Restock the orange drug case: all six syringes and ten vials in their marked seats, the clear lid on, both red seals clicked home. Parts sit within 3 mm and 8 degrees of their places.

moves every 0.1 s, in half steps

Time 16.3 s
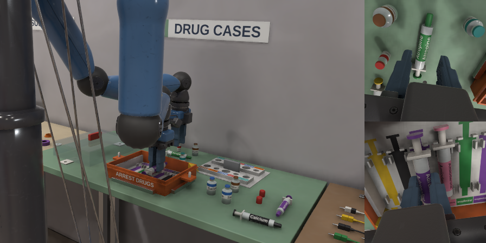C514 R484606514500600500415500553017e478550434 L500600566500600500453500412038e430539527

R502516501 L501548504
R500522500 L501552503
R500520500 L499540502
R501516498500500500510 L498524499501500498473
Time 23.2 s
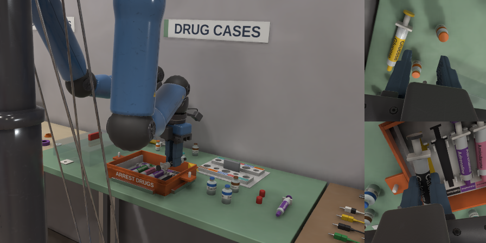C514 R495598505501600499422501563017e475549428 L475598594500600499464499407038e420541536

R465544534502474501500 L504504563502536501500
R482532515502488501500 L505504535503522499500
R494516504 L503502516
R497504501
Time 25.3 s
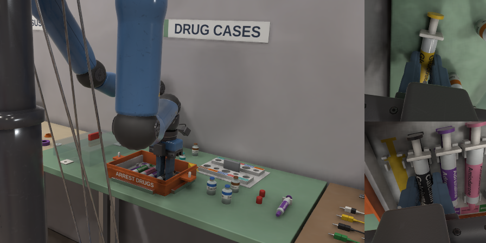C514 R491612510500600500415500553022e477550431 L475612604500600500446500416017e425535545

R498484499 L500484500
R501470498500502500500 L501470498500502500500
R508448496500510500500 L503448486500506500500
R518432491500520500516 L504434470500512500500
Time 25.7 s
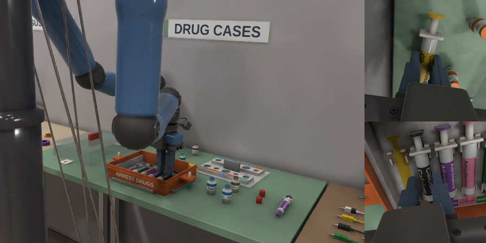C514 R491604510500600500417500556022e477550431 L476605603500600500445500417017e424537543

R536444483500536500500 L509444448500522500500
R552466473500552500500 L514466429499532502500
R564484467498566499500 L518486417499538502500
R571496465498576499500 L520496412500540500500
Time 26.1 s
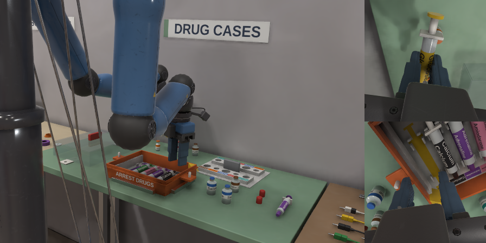C514 R502596504500600500444500583038e475549430 L479597589500600500427500431017e421541533

R574500464500580500500 L519500409500540500500
R576500465500580500500 L517500408498540499500
R576500465499580497500 L516500410498540499500
R576500463499580497500 L518500411500540500500
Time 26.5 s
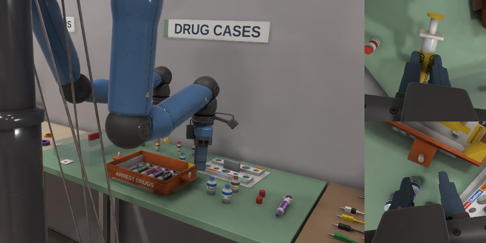C514 R519596497499600501503500600038e473550433 L483597568500600500410501457017e417545523

R576500463498580499500 L521500410500540500500
R576500463498580499500 L519500409497540501500
R576500463499580497500 L519500409497542501500
R576500465499578497500 L518500411500542500500
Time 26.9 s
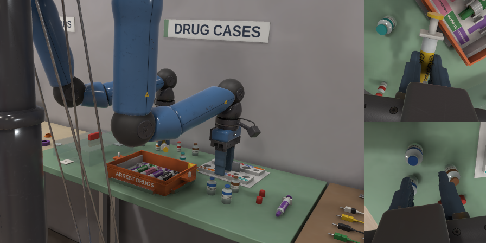C514 R536596488500600500560500580038e475550438 L488597548500600500401500488017e415547516

R576500465500580500500 L518500411500540500500
R574500464500580500500 L518500411498540499500
R574500464498578499500 L519500409498540499500
R576500465498578499500 L519500409500540500500
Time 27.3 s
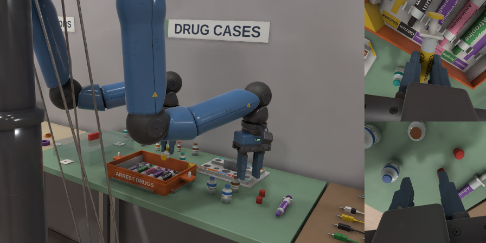C514 R553596481499600500595501530038e483550444 L492597528500600500402500520017e415547511

R576500463499580497500 L518500411500540500500
R574502464501578498500 L518504417498538499500
R564506467500570500500 L515520431498530499500
R554512472498560499500 L512534447498522499500
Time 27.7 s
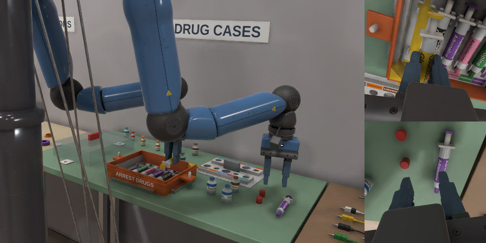C514 R569597473499600501596501472038e494549447 L496599510500600500411500546017e417547507

R540512482498542499500 L505536468500514500500
R523508489500524500500 L503528486500508500500
R510504495501512498500 L501514496
L498504499
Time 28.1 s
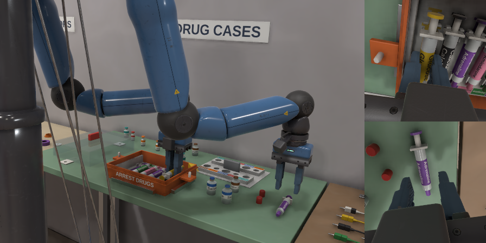C514 R575599470500600500587500451038e499548447 L498605505500600500415500553017e418547506

L498500499
hold
R498502499
R496516499 L500504500
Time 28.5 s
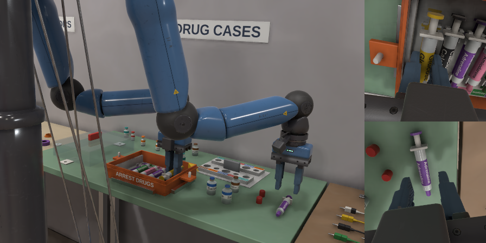C514 R575599470500600500587500451038e499548447 L497605505500600500415500553017e417547506

R492532497500502500500 L498510499498502499500
R492546497 L498516499
R496552499 L498522499
R498540499 L500522500
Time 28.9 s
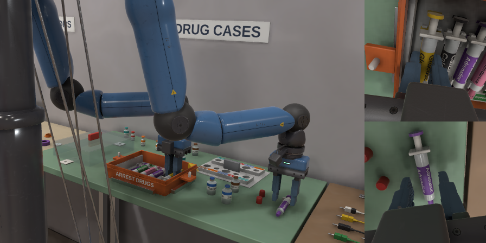C514 R574609470500600500587500450038e497548447 L497609505500600499415500553017e417547506

R500524500500500500473 L500516500500500500510
R500512500 L500508500500500500505
L500502500
hold
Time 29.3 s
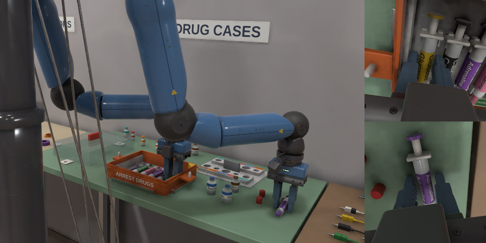C514 R574612470500600500587500450022e497548447 L497611505500600499415500553023e417547506

hold
hold
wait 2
R500496500 L500498500
R497484501500498500500 L500486500
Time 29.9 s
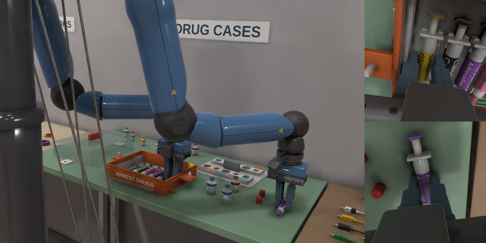C514 R574611470500600500587500450017e497548447 L497611505500600499415500553022e417547506

R495470502500494500500 L500468500
R479448512500484500500 L497446501
R459430522500468500500 L495432507500498500514
R436440533500448500500 L490444522500490500500
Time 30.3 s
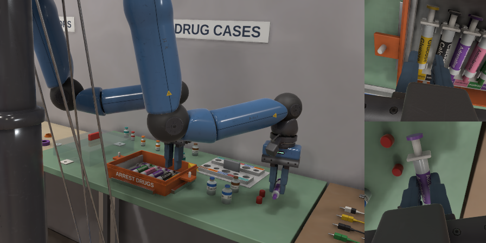C514 R567599473501600500594499467017e493549446 L497599507501600499415501552022e417547506

R417460543499434502500 L481466542499482502500
R406480550499424502500 L471484566501472503500
R401496553500420500500 L464496587502464501500
R401502554500420500500 L462500597500460500500
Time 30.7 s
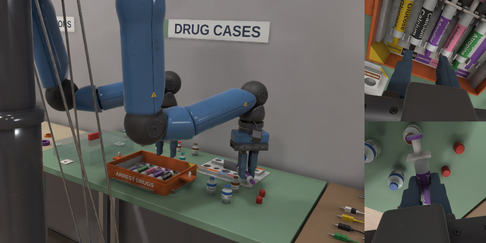C514 R549596482501600500599499517017e481550443 L491596520500600500406500534036e412548509

R401500553501420503500 L459500600500458500500
R399500552501418503500 L458500602502456501500
R401502553502418501500 L458500602502456501500
R401502553500420500500 L458500602500458500500
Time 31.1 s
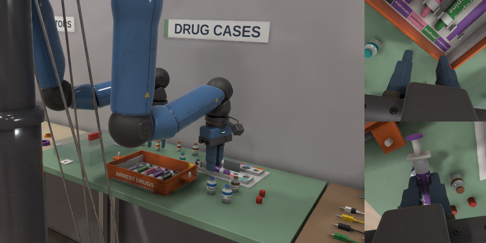C514 R524596495501600500564499577017e474550436 L480596545500600499400500497036e408549513

R401502553499420502500 L458500602500458500500
R401500554501418503500 L460500603502456501500
R401500554501418503500 L460500604502456501500
R401502553499420502500 L458500604502456501500
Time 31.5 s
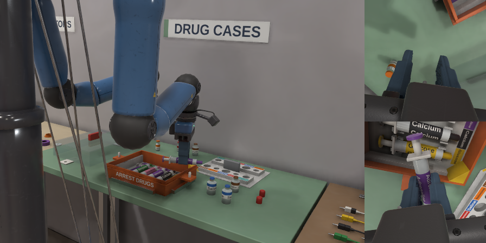C514 R502596507501600500507500600017e475550432 L470596568501600499407500464036e408548518

R401502553499420502500 L458500602502458501500
R401500554501418503500 L460500603502458501500
R401500554501418503500 L460500603502456501500
R403504553501422503500 L458500602502456501500
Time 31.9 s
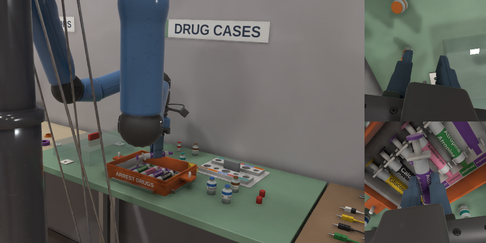C514 R480596518501600500448500585017e479550438 L461596591500600500424500435036e410546527

R406510550500426500500 L459500600500458500500
R422526543500436500500 L464506591500462500500
R440542532501450503500 L469510578502468501500
R464540519501470503500 L479510554502478501500
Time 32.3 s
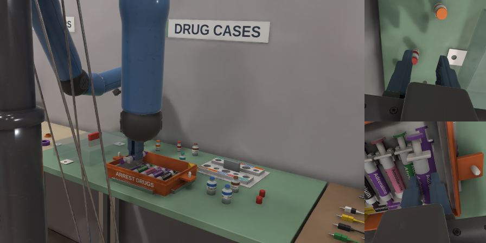C514 R466601526501600500418501557017e478550447 L453597608501600499442500418036e412542539

R484530509502486501500 L487506531502486501500
R495516502 L494502513
R498506499
hold
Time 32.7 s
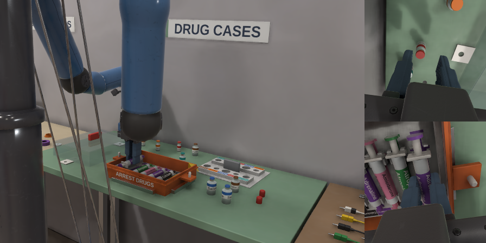C514 R463605527500600501415500552017e478550448 L451598612500600500448500415036e413541542

hold
R502504501497502501500
R502510501
R500516500500502500500
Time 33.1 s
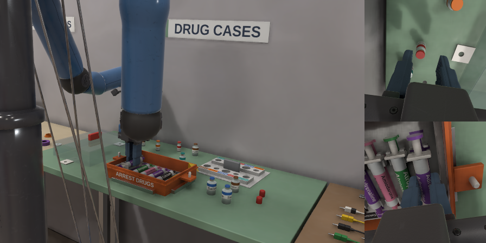C514 R464607527500600499415500553017e478550448 L451598612500600500448500415036e413541542

R500520500
R501520498
R501516498500500500510 L500500500
R500510500500500500505
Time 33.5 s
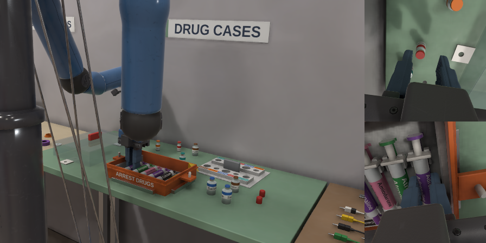C514 R464611527500600500416500554019e478550448 L451598612500600500448500415036e413541542

hold
hold
hold
hold
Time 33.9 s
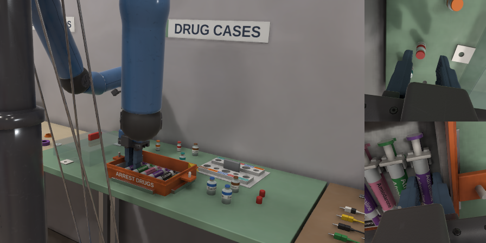C514 R464611527500600500416500554022e478550448 L451598612500600500448500415036e413541542

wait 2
R500496500
R500484500
R500470500
R502452501
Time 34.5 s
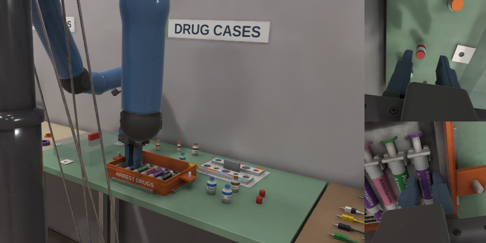C514 R464608527500600500416500554022e478550448 L451598612500600500448500415036e413541542

R506440500500504500510
R525452502500514500500
R547474504500526500500
R576488507500542500500
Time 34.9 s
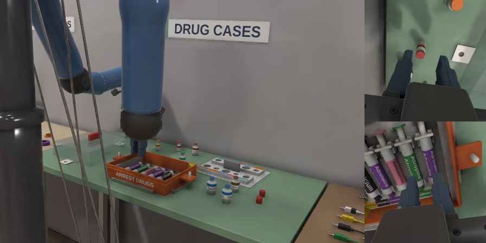C514 R469598527500600500422500562022e478550449 L451598612500600500448500415036e413541542

R599496509498556499500
R611500509498562499500
R615502510501564498500
R617500511501564498500
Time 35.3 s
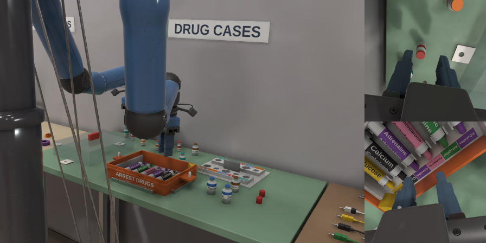C514 R490598529499600499452500588032e480550452 L451598612500600500448500415036e413541542

R617500511501566498500
R618500509501566498500
R618500509499566497500
R619500512499566497500
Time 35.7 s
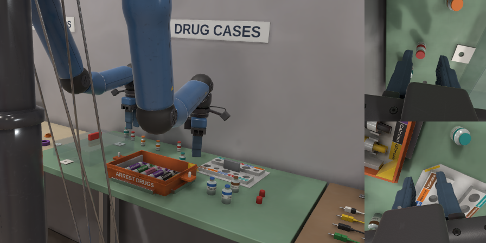C514 R516598532499600500501500600032e487548460 L451598612500600500448500415036e413541542

R616500513501564498500
R604500511501558498500
R588500507500550500500
R564502505501536498500
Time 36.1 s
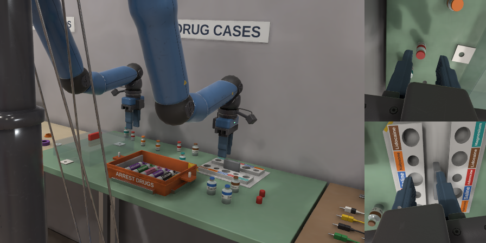C514 R542598535499600500550500587032e498544469 L452598612500600500448500415036e413541542

R537502502501520498500
R516502501501508498500
hold
hold
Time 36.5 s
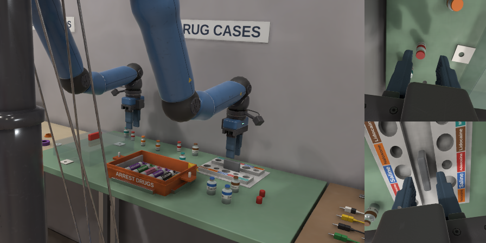C514 R548599535500600500558500582032e500543471 L451598612500600500448500415036e413541542

hold
hold
R498512499 L501514504
R498526499 L501528511
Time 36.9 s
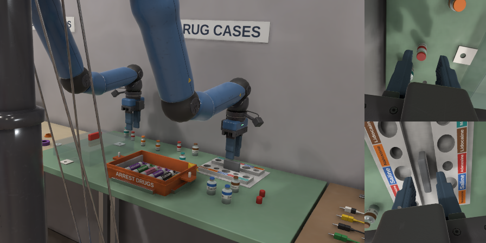C514 R547600535500600500558500582032e500543471 L452601613500600500448500415036e413540542

R498534499 L501538509
R500536500 L501542504
R500530500 L499534502
R500518500500500500468 L499520502500500500473
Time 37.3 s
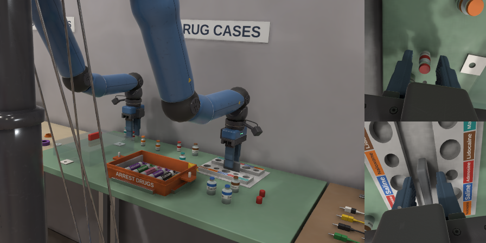C514 R547608535500600500558500582032e500543471 L452609614500600500448500415036e414539544

R500508500 L500508500
hold
hold
hold
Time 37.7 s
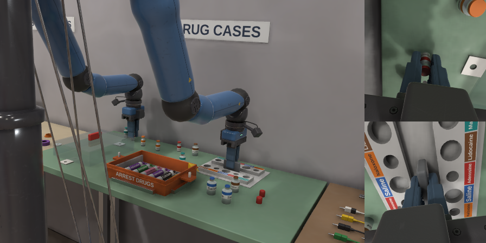C514 R547608535500600500558500582012e500543471 L452609614500600500448500415015e414539545

L500500500
hold
L500500500500500500504
R498496499 L499498497
R498484499500502500500 L498486495
R496468499500506500500 L498468487
R487444495500518500500 L493442464
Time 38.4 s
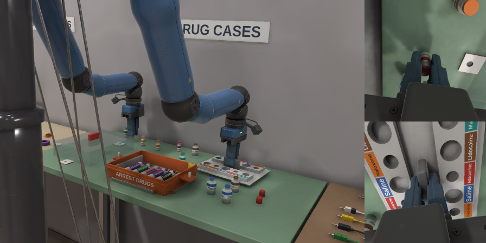C514 R547605535500600500559500580012e500543470 L452606613500600500448500415015e413540543

R473426493500534500500 L488422437
R458432487500554500500 L483418409
R445454483500570500500 L480428387
R438478483500578500500 L479452378
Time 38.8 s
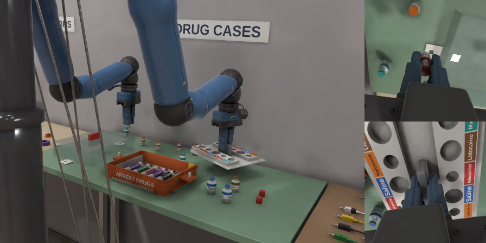C514 R538592533501600500586499551012e495545466 L449589594500600501448501415015e406547528

R436492482499582502500 L479478378
R436498482499584502500 L479494389
R436500482500584500500 L482498405
R436500482500584500500 L488500432
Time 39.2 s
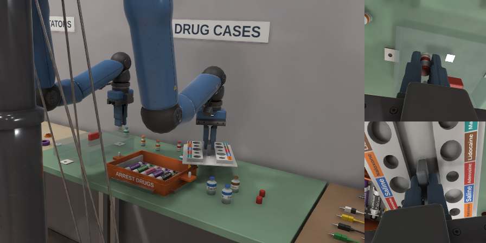C514 R524591528501600500599499489012e488548459 L445586570500600501448501415015e396550510

R436500482499584502500 L494502458
R436500482500584500500 L498502480
R436498484503584499500 L499500496
R436498484503584499500
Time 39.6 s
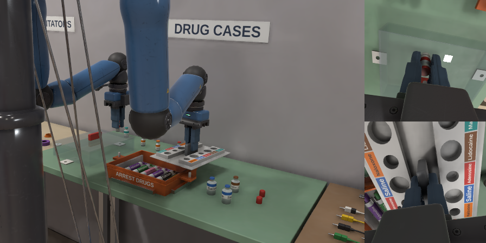C514 R510591524501600500573499431012e482550451 L444586565500600500448500415015e393550507

R436498482503586499500
R437498480503586499500
R437500480503584499500
R438500483503584499500
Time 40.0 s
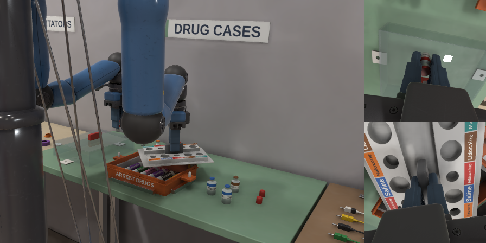C514 R495591520503600501515500401012e479550443 L444586565500600500448500415015e393550507

R439500485504582499500
R444506485504576499500
R452510485504564499500
R465510490502546501500
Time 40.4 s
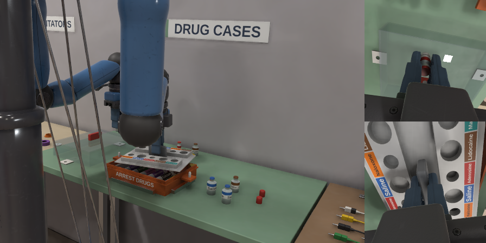C514 R483592516505600502459504409012e479550437 L444586565500600500448500415015e393550507

R479508495502528501500
R492504497502512501500 L500500500
R498500499
R500498500
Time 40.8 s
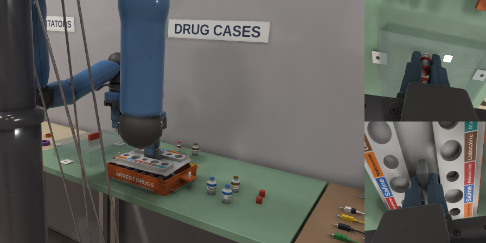C514 R480594516505600502448504415012e479550436 L444586565500600500448500415015e393550507

hold
hold
R500502500500502500500
R500506500500504500500
R500510500
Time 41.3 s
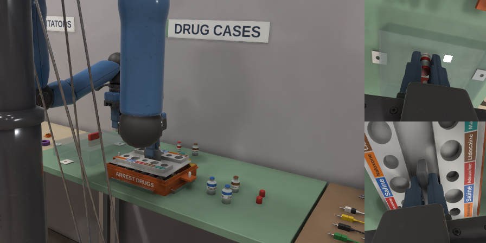C514 R480595516505600502446504416012e479550436 L444586565500600500448500415015e393550507

R500510500
R498506499
R494504498
R494508498
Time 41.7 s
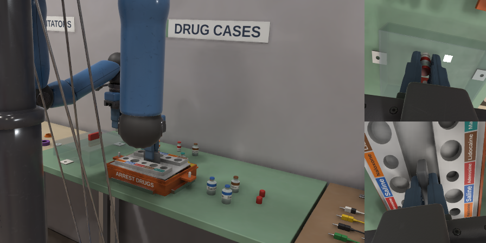C514 R480597516505600502447504416012e479550436 L444586565500600500448500415015e393550507

R498512499
R502518501498500506500
R504518501496500511500
R504510501
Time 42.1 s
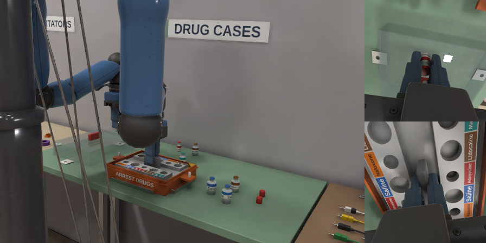C514 R480601516500600500446500416012e479550436 L444586565500600500448500415015e393550507

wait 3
R498500499500500500518
hold
R500500500
hold
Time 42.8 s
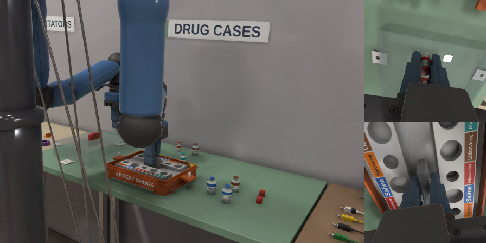C514 R480601516500600500446500416024e479550436 L444586565500600500448500415015e393550507

hold
hold
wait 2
R503496497500496500500 L503500497
R510492495500488500500 L507500492
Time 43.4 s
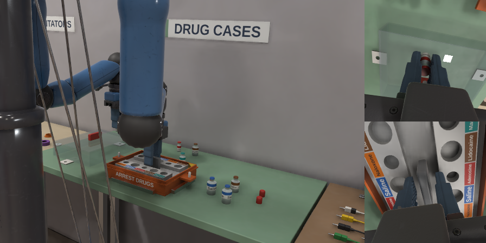C514 R481601516500600500448500415030e479550436 L444586564500600500448500415015e393550507

R521486488500474500518 L514500484
R534478480500456500500 L524498472
R545478473500440500500 L532498462
R554486468500430500500 L538500456
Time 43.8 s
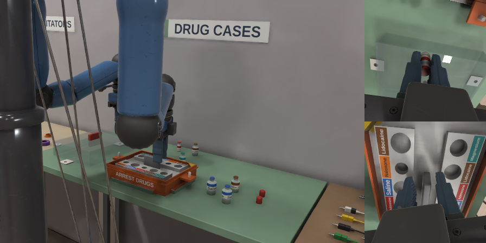C514 R488597512500600500477500403037e478550433 L449586559500600500448500415015e393550507

R559492465500424500500 L541500455
R558496467500422500500 L544498454
R558500467499422497500 L544500454
R561500466499420497500 L542502453
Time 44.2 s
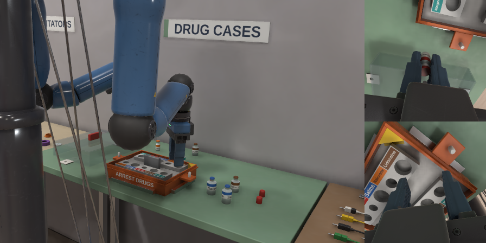C514 R501596504500600500535500406048e475549430 L459586549500600500448500415015e394550507

R559500465500420500500 L541504455
R559500465500422500500 L543510456
R559500465499422497500 L542518453
R558500467499422497500 L542526453
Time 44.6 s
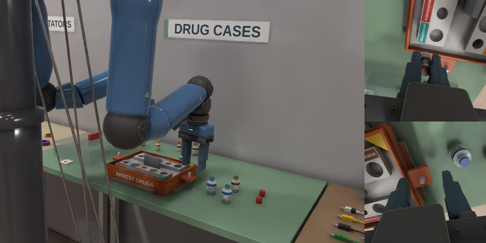C514 R514596497499600500582501443048e472549430 L468589538499600500448500415015e397550508

R555504468501426498500 L540530457
R550508473500434500500 L535528461
R539510480498448499500 L526522469
R526510486499466497500 L517514481
